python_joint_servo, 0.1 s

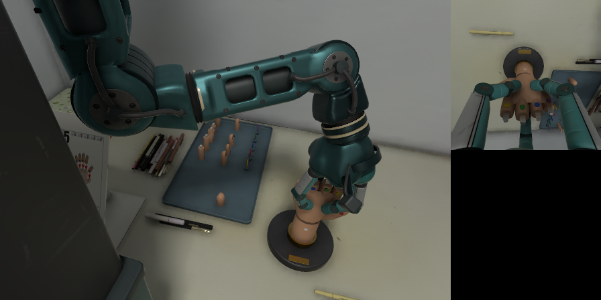R joints 63 -3 103 -29 -78 -127, 185 -298 152, 2 7 -100, 42 90 7, 28, tips 0 -18 150, 15 9 149, -27 16 152. Torso joints 837. Base. Camera -163 -214 553, 72 19 -67, 28 -96 3
arm.servo_j([1.091, -0.052, 1.789, -0.502, -1.356, -2.213])
arm.gripper.move(0.028)
arm.move_thumb(0.000, -0.018, 0.150)
arm.move_index(0.015, 0.009, 0.149)
arm.move_middle(-0.027, 0.016, 0.152)
torso.move(0.837)
base.move(0.000, 0.000, 0.000)

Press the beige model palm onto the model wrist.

arm.servo_j([1.093, -0.053, 1.772, -0.502, -1.337, -2.204])
arm.gripper.move(0.013)
arm.move_thumb(-0.002, -0.007, 0.145)
arm.move_index(-0.010, 0.008, 0.136)
arm.move_middle(0.016, -0.003, 0.122)
